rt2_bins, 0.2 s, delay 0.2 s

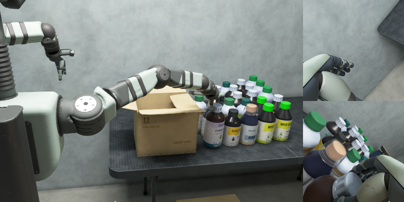R 473 -799 230, 19 -21 -96, 64 -71 28, 46, tips 14 8 105, 18 65 105, 3 68 105, -11 64 102. L 561 -60 386, 0 0 -100, -100 0 0, 81, tips 13 10 103, 18 -89 104, 3 -89 105, -11 -90 102. Camera -624 -305 729, 91 -14 -38, -15 -99 1

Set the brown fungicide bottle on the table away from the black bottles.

0 128 129 128 128 128 128 157 128 128 128 128 128 128 128 128 128 128 128 128 128 128 128 128 128 128 0 128 128 128 128 128 128 128 128 128 128 128 128
